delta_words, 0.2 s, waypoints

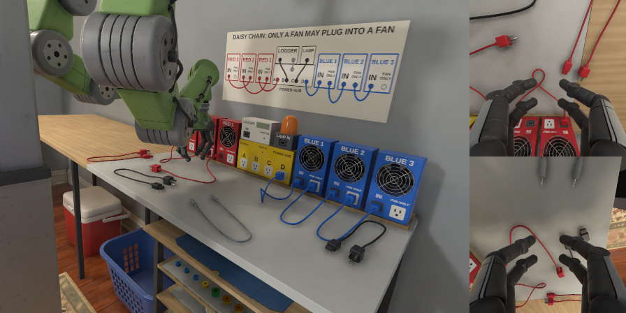R -115 232 854, -9 99 12, -78 1 -63, 37, tips 18 -26 147, 18 27 147, -18 26 147, -18 -26 147. L -302 208 1107, 5 100 5, -75 0 67, 35, tips 18 25 147, 18 -25 146, -18 -25 147, -18 25 146. Base. Camera 344, 2 26 97, 100 -9 0

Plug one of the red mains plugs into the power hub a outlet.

R left 50 down 6 away 35 ccw 10 tipleft 1 open 1t500500500i500500500m500500500r500500500 L left 56 up 7 away 6 tipaway 0 open 1t500501500i500500500m500500500r500500500 B500500500
